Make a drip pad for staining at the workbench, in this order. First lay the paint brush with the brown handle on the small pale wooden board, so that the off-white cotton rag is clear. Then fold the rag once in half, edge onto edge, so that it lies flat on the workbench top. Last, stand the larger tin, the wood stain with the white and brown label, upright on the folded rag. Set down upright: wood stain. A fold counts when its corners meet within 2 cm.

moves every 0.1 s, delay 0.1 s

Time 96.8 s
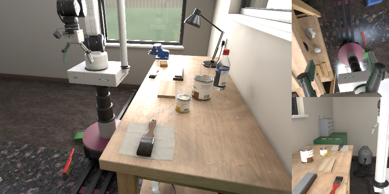C528 R410567471500600500402500521126e402453586

hold
B501500503
B505500512
B510500525
B516500538
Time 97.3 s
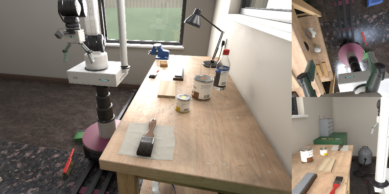C528 R413566470500600500402500517126e402453584

B521499549
B525498559
B529497567
B532496574
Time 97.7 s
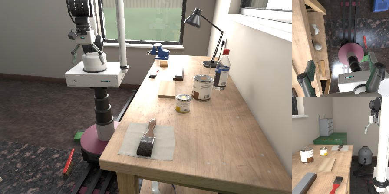C528 R430566463500600500400500501126e400453574

B534494578
B534491580
B533489580
B531488578
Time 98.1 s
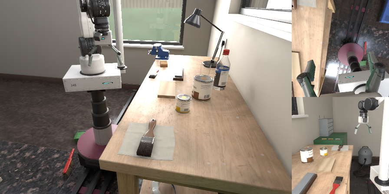C528 R452566459500600500402500478126e398453559

B529487574
B526487568
B522487560
B517489550
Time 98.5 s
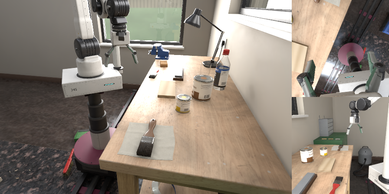C528 R470567459500600500409500459126e396453547

B513491539
B509493526
B504496514
hold
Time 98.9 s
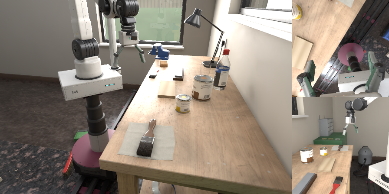C528 R476567461500600500412500452126e396453542

hold
hold
hold
hold
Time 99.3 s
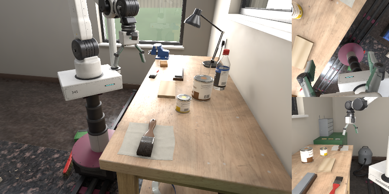C528 R476567461500600500412500452126e396453543

R503503493500502500497
R506508485500505500489
R512514472500510500500
R516519462500513500491
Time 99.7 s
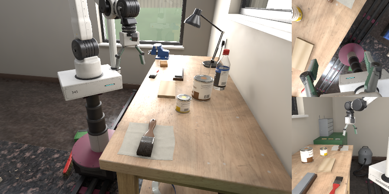C528 R478569457500600500410500456115e399453539

R519524454500516500500
R522526449500518500489
R523528446500519500500
R523527445500519500489
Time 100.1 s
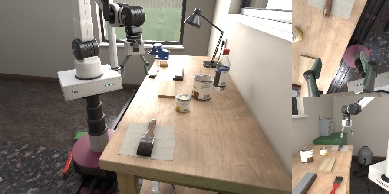C528 R485577441500600501403500474098e413455523

R523528445499519500500
R523527445499519500489
R523528446499519500500
R523527446499519500491
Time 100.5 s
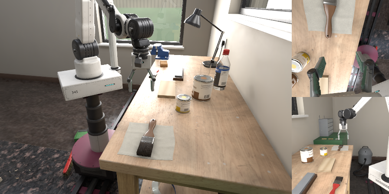C528 R492586423500600500400500496081e425461506

R521526448499518500500
R519524452499517500496
R516519462500513500500
R512514473500510499500
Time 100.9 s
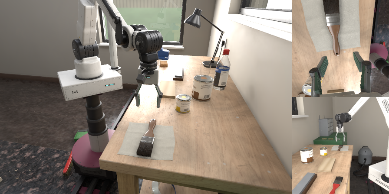C528 R499594407499600500401499516070e434470492

R507508485
hold
hold
hold
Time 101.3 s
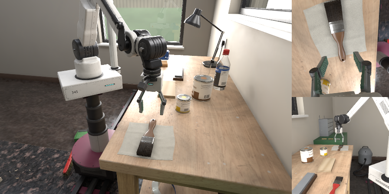C528 R501596403500600500402500521070e436472489

hold
R500508500500500500496
R500517500500500500489
R500531499
R500540499500500500494
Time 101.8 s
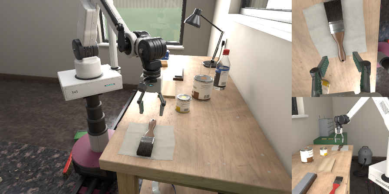C528 R501599403500600500402500521059e438474487

R500542500
R500537500
R500530500
R500523500
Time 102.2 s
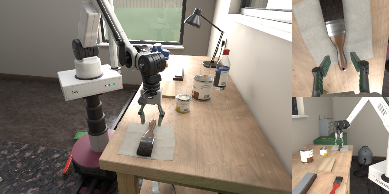C528 R501613403500600500402500521056e442479482

R500515500
hold
hold
R500500500500500500489
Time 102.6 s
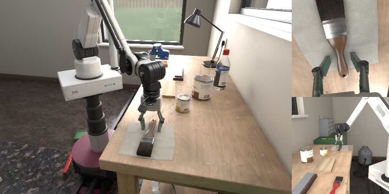C528 R501618403500600500402500521056e443481480

hold
hold
hold
R500500500500500500460
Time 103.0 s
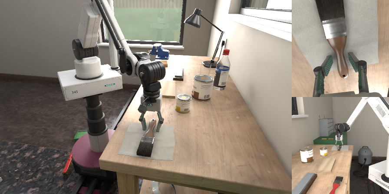C528 R501618403500600500402500521045e443481480

R500500500500500501460
R500500500500500500461
hold
hold
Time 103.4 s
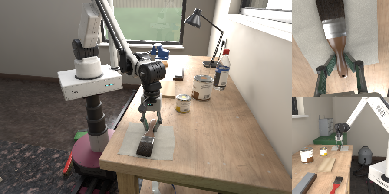C528 R501618403500600500402500521026e443481480

hold
R500498500
R500490500
R501480503
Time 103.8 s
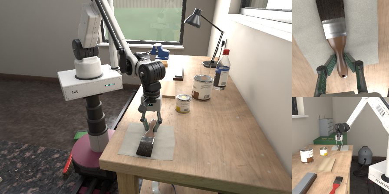C528 R501617403500600500402500521026e443481480

R503466512
R507459525
R511464543499499500500
R515476557
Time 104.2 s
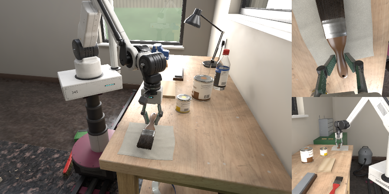C528 R502607407500600500402500521026e439474489

R518488566500499500500
R519495569
R519498570501499500500
R519500571
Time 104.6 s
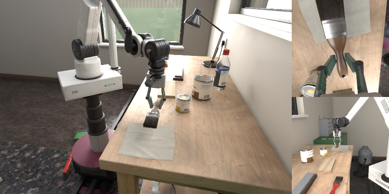C528 R508602429500600499402500520026e438468501

R519500571
R518500571501499500500
R518500570
R518500570501499500500
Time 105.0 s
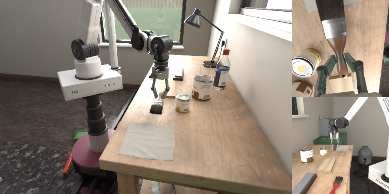C528 R514602452500600499402500519026e438464511

R519500570500499500500
R519500570
R519500570500499500500
R519500570501499500500
